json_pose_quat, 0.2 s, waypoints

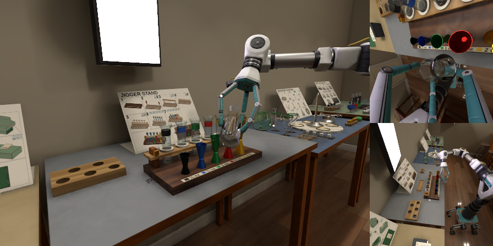R 466 -206 162, -8 55 -83, -64 -67 -38, 51, tips 0 -43 201, 20 17 201, -20 17 202. Base. Camera 145 302 308, 71 -67 -21, -69 -73 -3
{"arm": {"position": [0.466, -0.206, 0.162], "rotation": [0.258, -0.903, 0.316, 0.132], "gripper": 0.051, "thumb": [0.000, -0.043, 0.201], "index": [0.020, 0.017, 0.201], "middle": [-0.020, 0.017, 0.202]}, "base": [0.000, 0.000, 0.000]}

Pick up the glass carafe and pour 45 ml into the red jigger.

{"arm": {"position": [0.469, -0.205, 0.161], "rotation": [0.216, -0.883, 0.351, 0.225], "gripper": 0.036, "thumb": [0.000, -0.024, 0.198], "index": [0.011, 0.004, 0.197], "middle": [-0.009, 0.004, 0.198]}}
